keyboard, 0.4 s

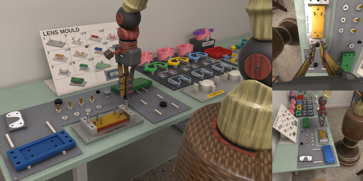R -15 457 873, 1 100 0, -64 0 77, 15. Base. Camera 573, 2 46 89, 100 -4 0

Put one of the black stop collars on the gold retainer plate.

> a11 f42 s10 e6 x9
